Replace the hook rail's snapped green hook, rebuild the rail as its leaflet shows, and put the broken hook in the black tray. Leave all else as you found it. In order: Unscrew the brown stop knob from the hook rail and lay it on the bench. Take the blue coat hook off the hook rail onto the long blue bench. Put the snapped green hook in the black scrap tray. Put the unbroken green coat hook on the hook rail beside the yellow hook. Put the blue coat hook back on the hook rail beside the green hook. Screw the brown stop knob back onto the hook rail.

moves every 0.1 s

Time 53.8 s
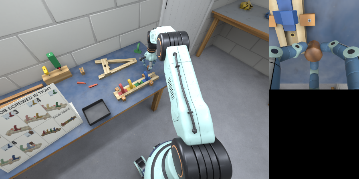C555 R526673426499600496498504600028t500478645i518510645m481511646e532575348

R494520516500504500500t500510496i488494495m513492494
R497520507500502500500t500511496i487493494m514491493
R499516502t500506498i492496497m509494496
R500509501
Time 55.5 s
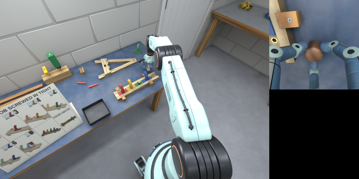C555 R526683430498600496503504600028t500477646i518511645m481511646e532588351

Rt500498500i502501500m498501500
Rt500496500i504502500m496502500
Rt500495500i504502500m496502500
Rt500497500
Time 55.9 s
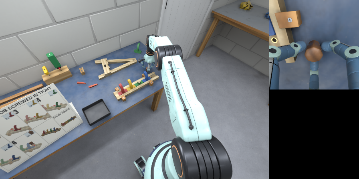C555 R526683430498600496503504600036t500474646i521512646m478513646e532588351

Rt500498500i503502500m497502500
Rt500498500i503502500
hold
Rt500498501i502501501m499501501
hold
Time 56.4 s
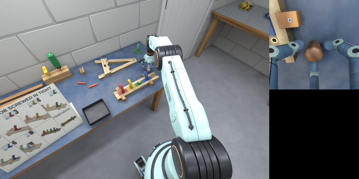C555 R526683430498600496503504600044t500470647i526515647m474515647e532588351

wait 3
R500498500
R500496500
R500492500
R500486500
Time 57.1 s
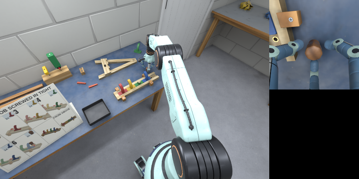C555 R526681430498600496503504600044t500470647i526515647m474515647e532587351

R500482500
R500480500
R500485500
R500493500
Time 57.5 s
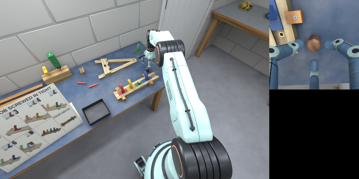C555 R526674430498600497503504600044t500470647i526515647m474515647e532582350

R500499499
hold
hold
R501492494502501503500
